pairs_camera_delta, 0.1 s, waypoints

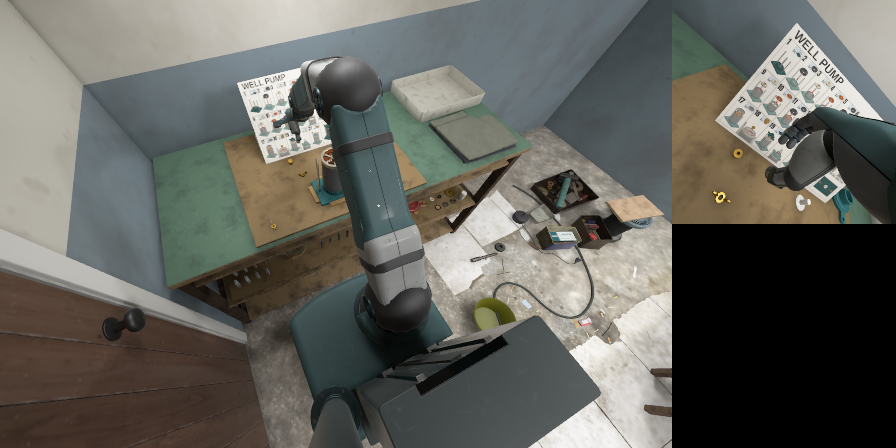R -143 -319 912, 0 51 86, -36 -80 48, 41, tips 16 24 123, 21 78 125, 4 82 125. Base. Head -24 60. Camera 797, 0 -50 -86

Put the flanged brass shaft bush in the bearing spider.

position x=-22 y=+8 z=+25 rotation rx=+0.6 ry=+1.5 rz=+2.8 grip=-6 thumb thumb_x=+1 thumb_y=+6 thumb_z=-1 index index_x=+0 index_y=-9 index_z=-1 middle middle_x=+0 middle_y=-8 middle_z=-1 | base forward=-1 left=+0 turn_left=+0.0 | head pan=+0.0 tilt=-0.9
